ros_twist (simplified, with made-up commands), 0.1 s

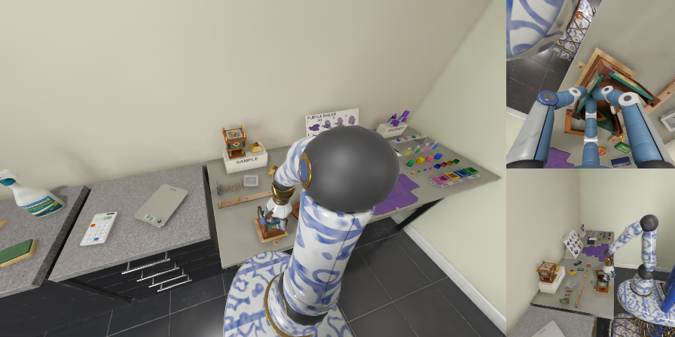R 315 -51 125, -5 3 -100, 100 2 -5, 8, tips 0 -15 146, 9 6 145, -8 6 145. Base. Camera 19 129 759, 68 -19 -70, -27 -96 0

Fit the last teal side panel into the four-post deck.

twist: {linear: {x: 0.045, y: 0.029, z: 0.120}, angular: {x: 0.00, y: 0.00, z: 0.18}}
gripper: {position: 0.012}
thumb: {thumb_x: 0.000, thumb_y: 0.000, thumb_z: 0.000}
index: {index_x: 0.014, index_y: 0.008, index_z: 0.004}
middle: {middle_x: -0.024, middle_y: 0.008, middle_z: 0.005}
cmd_vel: {linear: {x: 0.000, y: 0.000}, angular: {z: 0.00}}
